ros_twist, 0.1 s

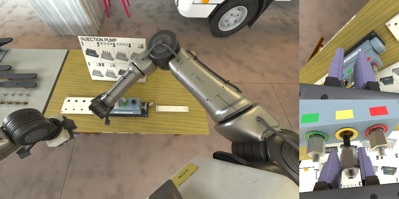R 513 6 212, 46 -26 -85, 48 87 0, 29. L 424 204 319, 0 0 -100, 100 -2 0, 20. Base. Camera 207 -33 786, 31 -22 -93, -57 -82 0

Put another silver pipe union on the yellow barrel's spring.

right_twist: {linear: {x: 0.000, y: -0.002, z: -0.025}, angular: {x: 0.00, y: 0.00, z: 0.00}}
right_gripper: {position: 0.000}
left_twist: {linear: {x: 0.000, y: 0.000, z: 0.000}, angular: {x: 0.00, y: 0.00, z: 0.00}}
left_gripper: {position: 0.020}
cmd_vel: {linear: {x: 0.000, y: 0.000}, angular: {z: 0.00}}
